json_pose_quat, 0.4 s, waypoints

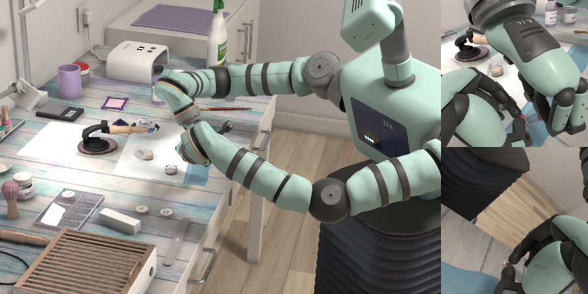R 490 -227 43, 0 0 -100, -50 86 0, 2, tips 15 27 91, 15 46 92, 5 37 57. L 519 -217 58, -57 -23 -79, -37 93 -1, 0, tips 15 -30 91, 16 -45 92, 6 -36 57. Camera 1250 1061 855, -47 -76 -46, -86 51 4
{"right": {"position": [0.490, -0.227, 0.043], "rotation": [0.000, -0.260, 0.966, -0.001], "gripper": 0.002, "thumb": [0.015, 0.027, 0.091], "index": [0.015, 0.046, 0.092], "middle": [0.005, 0.037, 0.057]}, "left": {"position": [0.519, -0.217, 0.058], "rotation": [0.319, 0.179, -0.929, 0.064], "gripper": 0.000, "thumb": [0.015, -0.030, 0.091], "index": [0.016, -0.045, 0.092], "middle": [0.006, -0.036, 0.057]}}

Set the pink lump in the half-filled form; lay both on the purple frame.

{"right": {"position": [0.489, -0.227, 0.042], "gripper": 0.000, "thumb": [0.014, 0.029, 0.089], "index": [0.016, 0.043, 0.091]}, "left": {"position": [0.510, -0.221, 0.054], "thumb": [0.014, -0.033, 0.090], "index": [0.017, -0.041, 0.090], "middle": [0.005, -0.036, 0.058]}}
